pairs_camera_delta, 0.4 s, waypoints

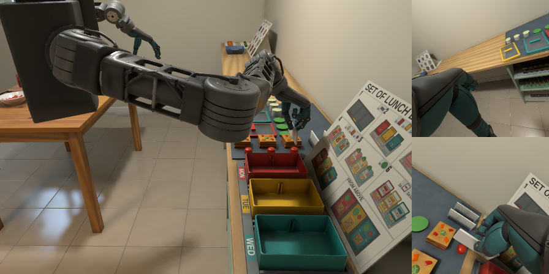R 275 -35 912, 7 89 45, 100 -4 -8, 0, tips 15 39 124, 24 53 125, 6 54 125, -10 42 56. L -268 -355 1311, 3 90 44, -87 24 -43, 96, tips 15 12 123, 21 -106 124, 4 -106 125, -13 -107 122. Base. Camera 495, -3 -90 -44

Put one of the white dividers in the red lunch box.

R: position x=-78 y=+66 z=-99 rotation rx=+0.0 ry=+0.5 rz=+0.3 thumb thumb_x=+1 thumb_y=+12 thumb_z=-4 index index_x=-2 index_y=-6 index_z=-2 middle middle_x=+0 middle_y=-6 middle_z=-3 ring ring_x=+0 ring_y=+0 ring_z=+0 | L: position x=+0 y=+0 z=+0 rotation rx=+0.0 ry=+0.0 rz=+0.0 | base forward=+0 left=+0 turn_left=+0.0
